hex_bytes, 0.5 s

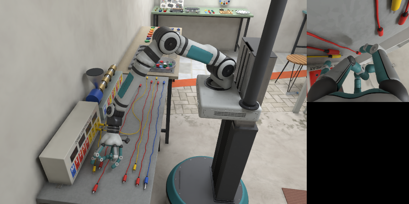R -204 826 701, -10 74 -67, -11 -68 -73, 38, tips 0 28 100, 20 -6 147, 16 22 107, -16 21 108, -89 -29 145. Base. Camera 872, 0 56 83, 100 0 0

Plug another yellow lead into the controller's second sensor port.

5F67D66D58FF6AA9A3C1B800800800800800800800800800800800800800800800800800800
